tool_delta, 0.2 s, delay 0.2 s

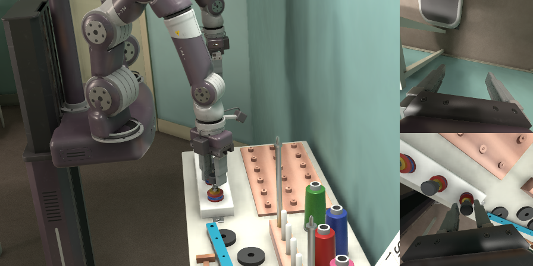R -18 707 1322, 0 100 0, 72 0 -69, 36. L 6 655 1943, 0 100 0, -8 0 100, 94. Base. Camera 776, -3 41 91, 100 7 0

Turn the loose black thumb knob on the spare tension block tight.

R501500500500500398500 L500500500 B500500500
